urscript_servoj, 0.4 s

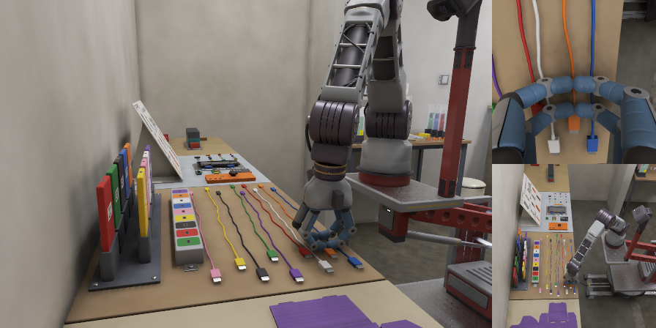R joints -45 40 101 -6 44 -129, 707 378 2, 0 -11 -99, -100 1 0, 0, tips 18 -8 131, 18 7 131, -18 7 131, -18 -8 131. Torso joints 336. Base. Camera 1008 977 310, -23 -95 -21, -97 23 0
servoj([-0.7890, 0.6933, 1.7598, -0.1085, 0.7738, -2.2583])
rq_move(255)
set_thumb([0.018, -0.008, 0.131])
set_index([0.018, 0.007, 0.131])
set_middle([-0.018, 0.007, 0.131])
set_ring([-0.018, -0.008, 0.131])
set_torso([0.336])
set_base([0.000, 0.000, 0.0000])

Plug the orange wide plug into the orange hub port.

rq_move(254)
set_thumb([0.018, 0.000, 0.126])
set_index([0.018, -0.006, 0.123])
set_middle([-0.018, -0.006, 0.123])
set_ring([-0.018, 0.005, 0.124])
